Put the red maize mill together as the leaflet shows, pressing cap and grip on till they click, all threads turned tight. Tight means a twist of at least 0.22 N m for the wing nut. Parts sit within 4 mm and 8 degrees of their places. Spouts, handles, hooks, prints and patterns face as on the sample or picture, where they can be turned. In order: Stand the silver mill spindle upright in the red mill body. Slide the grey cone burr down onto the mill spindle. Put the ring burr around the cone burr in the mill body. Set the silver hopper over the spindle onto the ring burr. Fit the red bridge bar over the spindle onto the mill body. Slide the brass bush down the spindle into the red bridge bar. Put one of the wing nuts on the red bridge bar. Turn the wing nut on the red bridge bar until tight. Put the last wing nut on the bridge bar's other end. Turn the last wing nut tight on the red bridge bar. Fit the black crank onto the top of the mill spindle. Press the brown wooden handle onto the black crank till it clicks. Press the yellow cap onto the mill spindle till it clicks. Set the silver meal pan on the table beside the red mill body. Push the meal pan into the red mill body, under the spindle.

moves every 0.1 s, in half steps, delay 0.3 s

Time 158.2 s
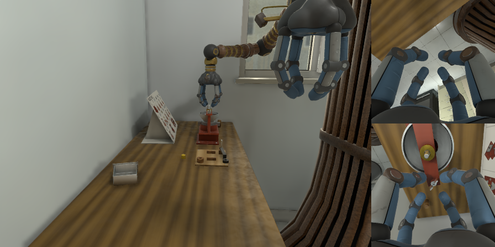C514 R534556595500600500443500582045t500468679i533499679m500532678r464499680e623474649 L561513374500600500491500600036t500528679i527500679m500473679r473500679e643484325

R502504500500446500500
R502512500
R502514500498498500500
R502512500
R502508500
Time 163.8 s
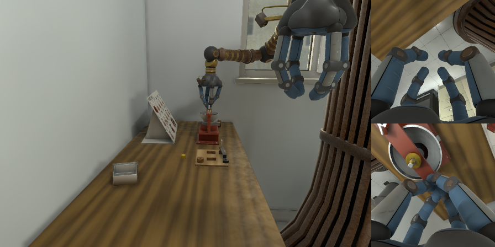C514 R535558594500600500492500600000t500495676i511484680m519500669r506513669e626486644 L561513374500600500491500600036t500528679i527500679m500473679r473500679e643484325

R498500504t500478503i517513499m484528509r467490509
Rt500475504i521513500m485532511r465490510
Rt500477505r467490512
Rt500488503i510506501m494513504r466490513
Rt500497500m496504501r462489514
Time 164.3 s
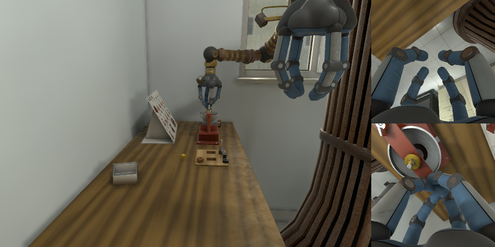C514 R534559594500600499492501600000t500489674i516486678m514504668r499513667e626486644 L561513374500600500491500600036t500528679i527500679m500473679r473500679e643484325

Ri501503500r458488515
Rt500502499r454486516
Rr450484516
R517496491r446483516
R519492491r442481516
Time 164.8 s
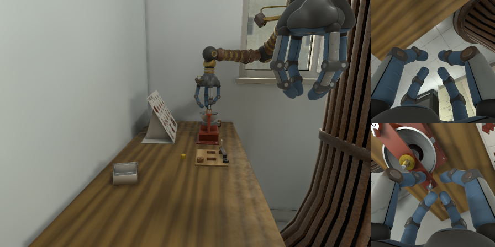C514 R532559596498600500491500600045t500467679i533500679m501532679r489510668e626486644 L561513374500600500491500600036t500528679i527500679m500473679r473500679e643484325

R521488491r439480515
R521482489498498496500r439478513
R502488496500478500500r494494501e485480509
R488494503500458500500r530507496e473462516
R482498505500448500500r536509495e471464514
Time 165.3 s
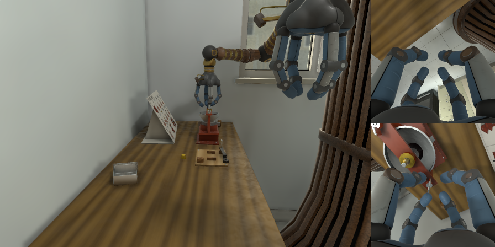C514 R533557595500600500491500600045t500468679i533500679m500532679r453499683e626485645 L561513374500600500491500600036t500528679i527500679m500473679r473500679e643484325

R484498505500446500500r524507495e475468512
R488496505500446500500e477466512
R492494503500450500500
R496494502500470500500
hold
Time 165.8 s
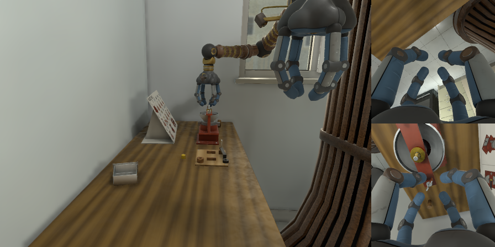C514 R531555595500600500456500590045t500468679i533500679m500532679r463499680e621477648 L561513374500600500491500600036t500528679i527500679m500473679r473500679e643484325

hold
hold
R502508502500496500500
R502518502500492500500
R502520502
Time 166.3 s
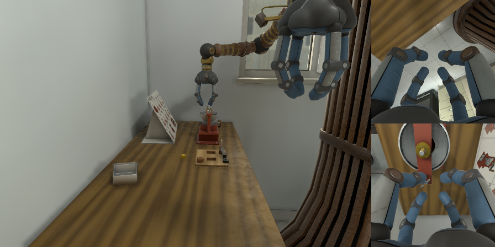C514 R529555596500600500436500577045t500468679i533500679m500532679r467500679e618473649 L561513374500600500491500600036t500528679i527500679m500473679r473500679e643484325

R502514502
R498508504500502502500
R496502506500504502500
R495498508500506500500
R495498510
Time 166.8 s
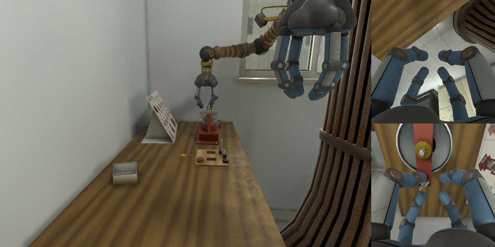C514 R529558596500600500433500574045t500468679i533500679m500532679r467500679e618474649 L561513374500600500491500600036t500528679i527500679m500473679r473500679e643484325

R495498510500504500500
R495498510t500503499
R497500508502504502500
Rt500507498
Rt500508497
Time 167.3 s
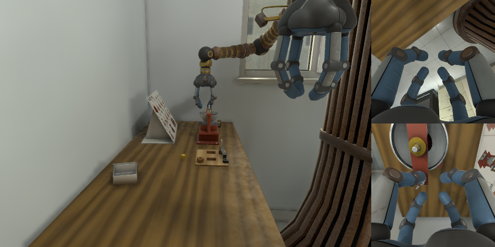C514 R528559598500600500436500577048t500464680i533500679m500532679r467500679e618475649 L561513374500600500491500600036t500528679i527500679m500473679r473500679e643484325

R500500504500500500500t500509497
Rt500510497
R498500506t500510497
Rt500510496
R493500510t500511496
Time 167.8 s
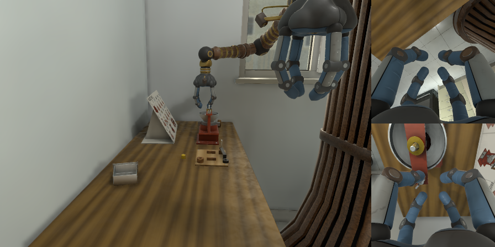C514 R528559598500600499437501578049t500464680i533500679m500532679r467500679e618475648 L561513374500600500491500600036t500528679i527500679m500473679r473500679e643484325

R489500513t500512495
R487500519
R486500521502502502500t500515494
Rt500518493
Rt500521492
Rt500523491
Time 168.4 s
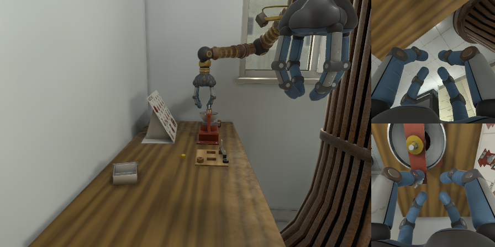C514 R527559599501600499437501578052t500461681i533500679m500532679r467500679e617475648 L562513374500600500491500600036t500528679i527500679m500473679r473500679e643484325

Rt500525491
R489500515t500526490
R484500523t500527489e494490504
R480502529t500529488
Rt500531486
R484502525t500535485
R484502525t500537483
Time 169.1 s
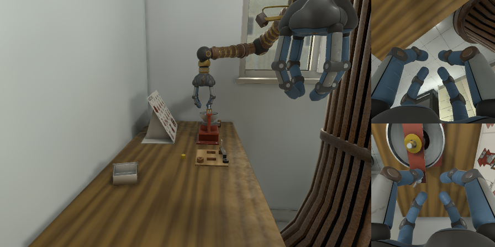C514 R526559599501600499437502578054t500458682i533500679m500532679r467500679e617474649 L562513373500600500491500600036t500528679i527500679m500473679r473500679e643484325

Rt500538482
R484502523t500540481
R495502512t500541480
R504502500t500541479
R511500493504500504500
R511494491504496504500t500532481
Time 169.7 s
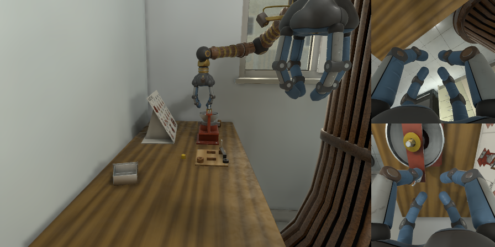C514 R526558600502600498437503578055t500457682i533500679m500532679r467500679e616474649 L562513373500600500491500600036t500528679i527500679m500473679r473500679e642484325

R506482496
R502470504t500522486
R497460510t500518488
R493458514500502500500t500510493
R487450517500504500500t500481512e487470509
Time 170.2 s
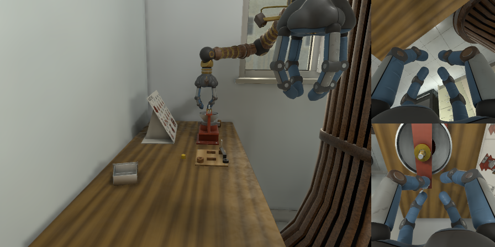C514 R530559595500600500435500576034t500478674i533500679m500532679r467500679e619475649 L561513374500600500491500600036t500528679i527500679m500473679r473500679e643484325

R482442525t500475515e485462511
R482440527500502500500t500478512e485464509
R484446523
R491468513500502500500t500496501
R498490506
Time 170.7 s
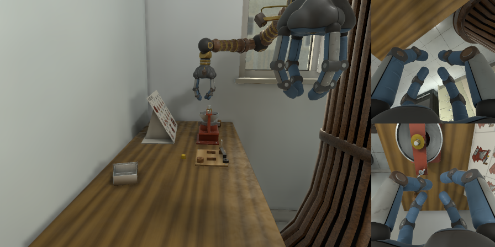C514 R526546600499600500437499578033t500479674i533500679m500532679r467500679e617468651 L561513374500600500491500600036t500528679i527500679m500473679r473500679e643484325

Rt500499500
hold
hold
B499504493
B496511479
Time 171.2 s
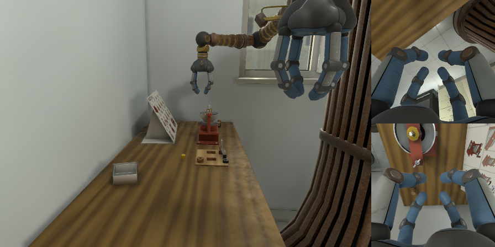C514 R524539603500600500438500578044t500468679i533500679m500532679r467500679e616464652 L561513374500600500491500600036t500528679i527500679m500473679r473500679e643484325

B494519464
R506494494 B492526452
B490531442
B489535434
B489538429
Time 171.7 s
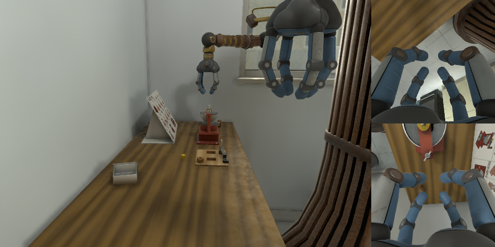C514 R535539608500600500444500583044t500468679i533500679m500532679r467500679e628464650 L555513377500600500499500600036t500528679i527500679m500473679r473500679e635484322

B489539428
B489537430
B490534434
B491530442
B492525453
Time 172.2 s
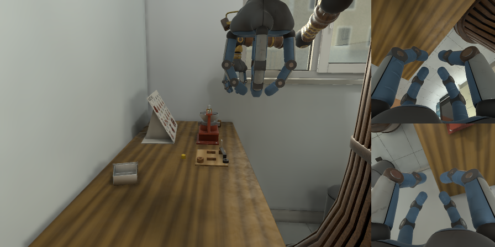C514 R577539614500600500468500595044t500468679i533500679m500532679r467500679e675464632 L537513386500600500525500597036t500528679i527500679m500473679r473500679e601484312

B494518466
B497510480
hold
hold
hold
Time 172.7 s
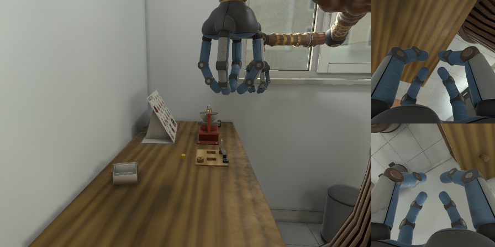C514 R606539612500600501485499599044t500468679i533500679m500532679r467500679e709464610 L525513395500600500542500591036t500528679i527500679m500473679r473500679e572484312

hold
hold
hold
hold
hold
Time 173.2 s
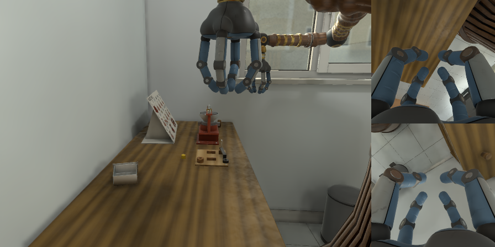C514 R607539613500600500486500599044t500468679i533500679m500532679r467500679e711464609 L525513396500600500542500591036t500528679i527500679m500473679r473500679e571484312

hold
hold
R488508475500498500500i499500500m500499500r501500500
R472516448500494500500t500505498i493500497m500493497r508500497
R459522427500488500500t500502500i498500500m500498500r502500500
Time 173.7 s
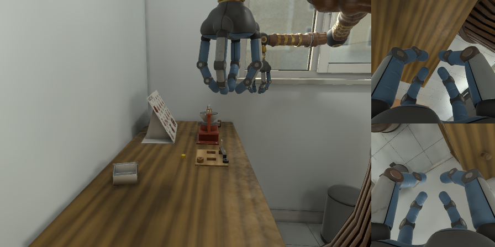C514 R607539613500600500486500599044t500468679i533500679m500532679r467500679e711464609 L525513396500600500542500591036t500528679i527500679m500473679r473500679e571484312

R452526416500486500500t500504499i494500498m500494498r506500498e441524512
R448530410500484500500t500509496i487500494m500487494r513500494e433524513
R448530410500484500500t500501500i499500500m500499500r501500500e427526511
R448530410500484502500t500496502i505500503m500506503r495500503e425534505
R450528410500484502500t500494503e422532502
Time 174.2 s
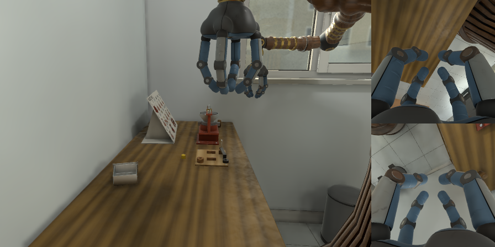C514 R597545596500600500477500597035t500472678i527500677m500527677r473500677e702469611 L525513396500600500542500591036t500528679i527500679m500473679r473500679e571484312

R450530410500484500500e416532500
R448530412500484500500e412532496
R448530412498484502500e413532490
R450530412498484502500
R450528410500482502500
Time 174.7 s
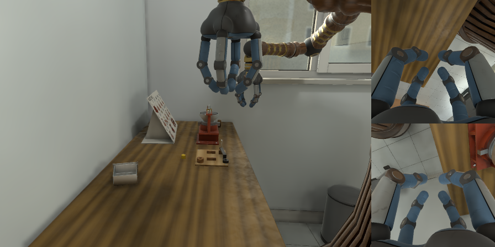C514 R582553572500600501462499593039t500470679i529500679m500529679r471500679e680477612 L525513396500600500542500591036t500528679i527500679m500473679r473500679e571484312

R450528410500482502500
R450530412500484500500e406528471
R450530414500484500500e406522469
R450530412498484502500e410522463
R450530412498484502500e413524458
